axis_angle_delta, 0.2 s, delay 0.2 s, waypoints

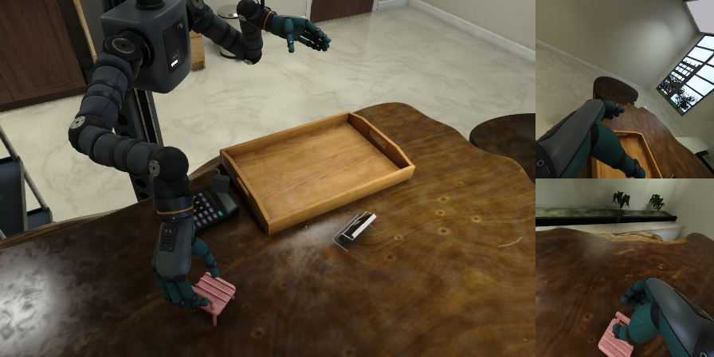R 475 -613 142, 39 10 -91, -3 -99 -12, 38, tips 15 20 125, 21 73 126, 4 74 125, -12 74 121, -28 77 110. L 479 101 277, 67 -67 -33, -71 -71 0, 96, tips 15 12 123, 21 -106 124, 4 -106 125, -13 -107 122, -28 -104 102. Camera 676 -915 736, -21 69 -69, 95 31 1

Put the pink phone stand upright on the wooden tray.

right position: -2.8 0.3 -3.7; rotation: 0.08 0.87 -0.48 3.1; gripper: 2.1; thumb: 0.0 0.9 0.0; index: 0.0 -0.8 0.0; middle: 0.0 -0.7 0.0; ring: 0.0 -0.7 0.0; little: 0.0 -0.7 0.0
left position: -0.1 0.0 0.0; rotation: 0.22 0.93 0.29 0.2
